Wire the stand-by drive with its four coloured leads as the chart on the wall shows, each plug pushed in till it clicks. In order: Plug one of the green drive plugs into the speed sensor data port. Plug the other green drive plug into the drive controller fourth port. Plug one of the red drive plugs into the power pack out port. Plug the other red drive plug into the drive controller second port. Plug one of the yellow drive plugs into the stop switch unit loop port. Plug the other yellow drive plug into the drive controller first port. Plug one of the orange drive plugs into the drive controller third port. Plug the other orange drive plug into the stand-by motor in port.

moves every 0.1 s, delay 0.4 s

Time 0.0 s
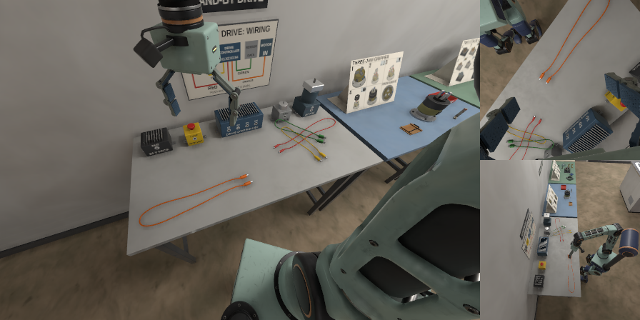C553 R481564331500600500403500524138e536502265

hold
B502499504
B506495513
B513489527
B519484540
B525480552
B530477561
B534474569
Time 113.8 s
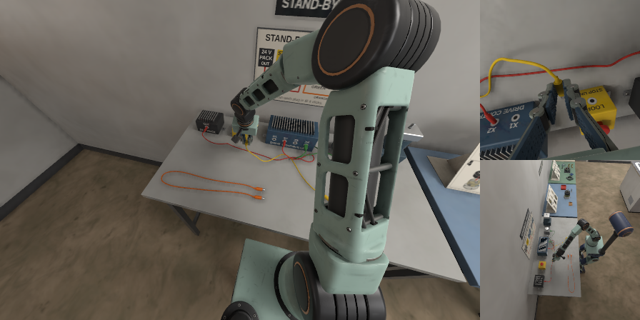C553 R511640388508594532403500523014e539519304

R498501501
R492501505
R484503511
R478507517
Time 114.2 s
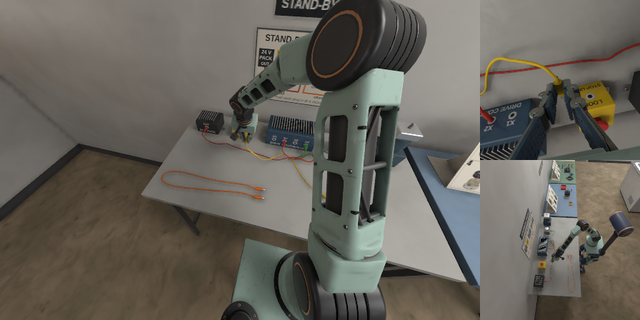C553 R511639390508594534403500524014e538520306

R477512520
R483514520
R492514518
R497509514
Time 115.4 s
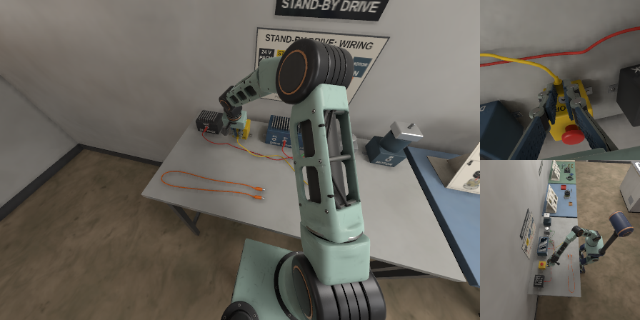C553 R501647405508594533403500524014e532533319

R501500504501501500500
R502499506
R503498508502500500500
R504498509
R504498511503501500500
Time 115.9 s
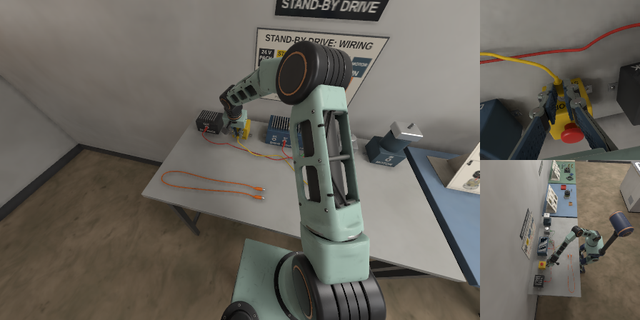C552 R501647406508594533403500524014e532534320

R505497514
R506497515
R506497514
hold
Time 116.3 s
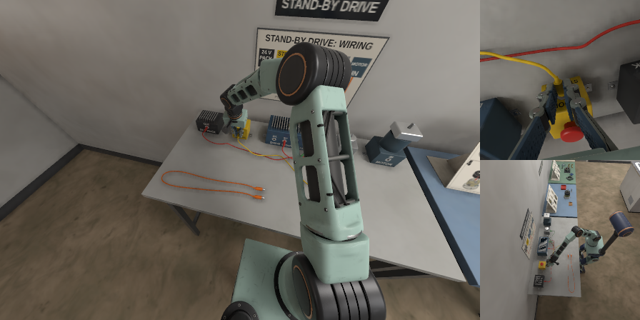C552 R501646408508594533403500524014e533535321

hold
R503498508503500499500
R502499503501499499500
R501499500
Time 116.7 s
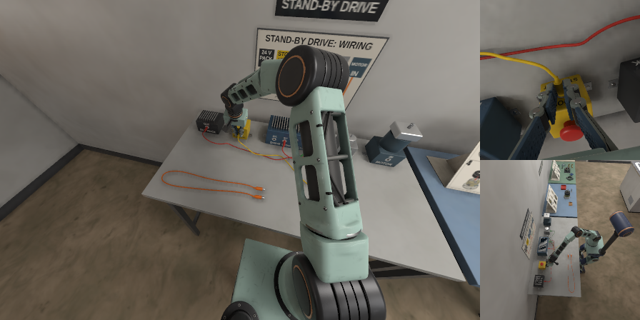C552 R502646409508594533403499525014e533536322

R500500498
R500500497
hold
hold
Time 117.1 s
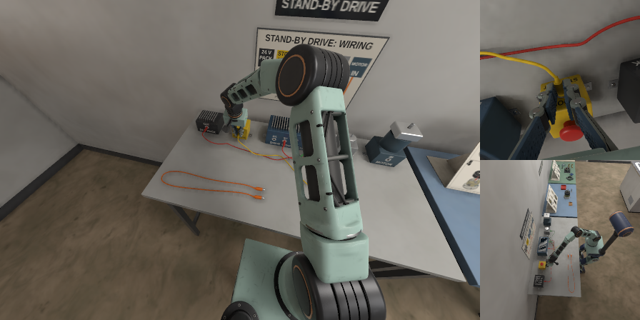C552 R501646408508594532403500524014e533536321

R500499499499501500518
R500499500
hold
hold
hold
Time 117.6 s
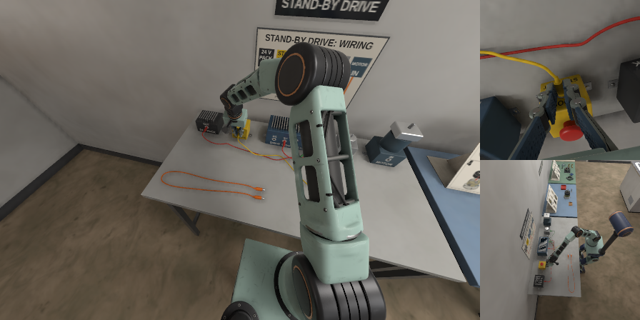C553 R501647408508594534403500524014e532535320

hold
hold
R500487497e505494495
R501475493500503500500e506486489
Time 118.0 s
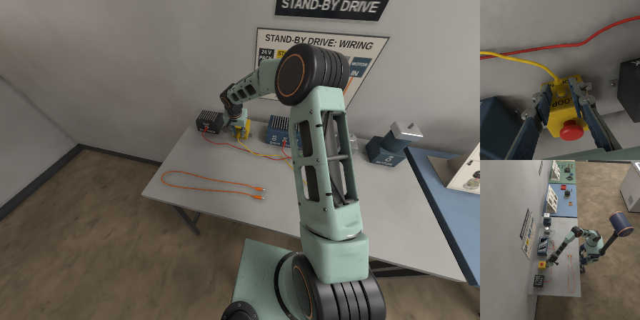C553 R501646408509594533403500525032e532535320

R510472485500509500500
R519479477500515500500
R529488471500521500500
R535495468499524500500
R538499468499526500500
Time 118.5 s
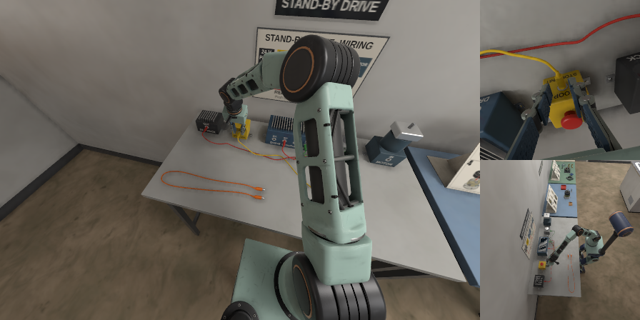C552 R502639406509594533404500528032e533532318

R538499467499527500500
R537499467499526499500
R538499468499525499500
R538499467499526500500
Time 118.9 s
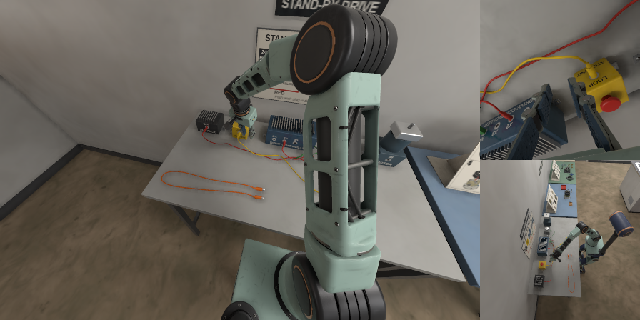C553 R515635393519594529418499557032e534523309

R539499467499526500500
R538500467499526499500e508493489
R538501467499526499500
R537502468499526500500
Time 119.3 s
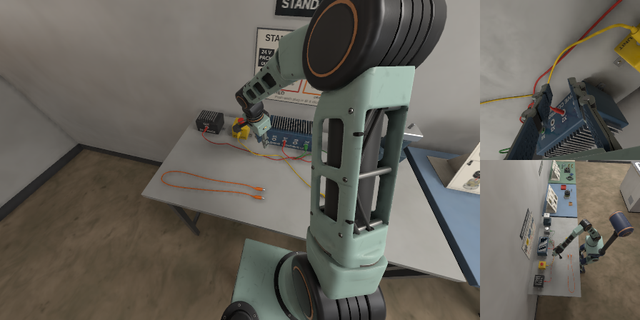C553 R532634379528594519445499584032e535517301

R537502468499526500500
R538503467499526499500
R537503467499525499500
R537505466499526500500
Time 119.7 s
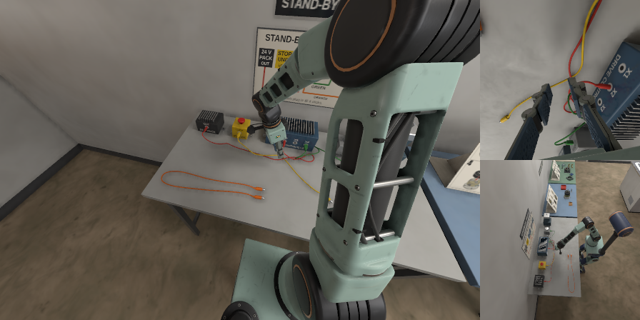C553 R548634364533594507482499598032e538513295

R537507467500526500500
R537508468500526500500
R537509468499526500500
R537510467499526500500
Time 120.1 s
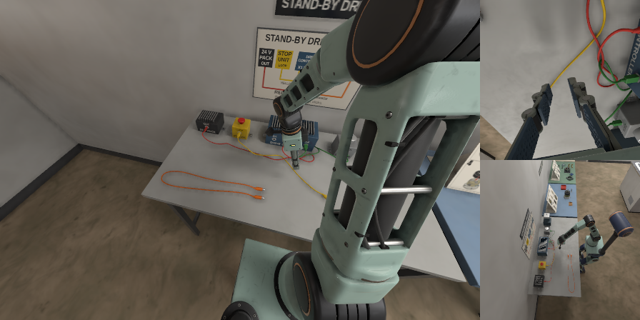C553 R564636350533594493521500598032e541511292

R536510468500525499500
R532509471500522499500
R526508477499518500500
R519505484499513500500
